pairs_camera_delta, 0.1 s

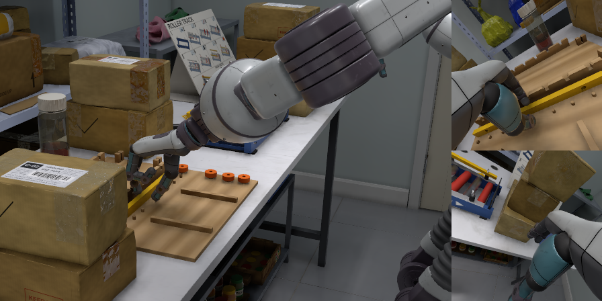R 433 -260 2068, -3 94 34, -80 -23 55, 119, tips 21 -14 152, 30 130 154, 6 130 155. L -173 87 1430, -22 89 39, 95 30 -13, 10, tips 21 -36 153, 23 -80 155, 9 -54 93. Base. Camera 617, 3 -94 -34

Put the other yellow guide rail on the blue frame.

R: position x=+0 y=+0 z=+0 thumb thumb_x=+0 thumb_y=+0 thumb_z=+0 index index_x=+0 index_y=+0 index_z=+0 middle middle_x=+0 middle_y=+0 middle_z=+0 | L: position x=+2 y=+1 z=+0 grip=+1 thumb thumb_x=+0 thumb_y=+0 thumb_z=+0 index index_x=+0 index_y=+0 index_z=+0 middle middle_x=+0 middle_y=+0 middle_z=+0 | base forward=+0 left=+0 turn_left=+0.0
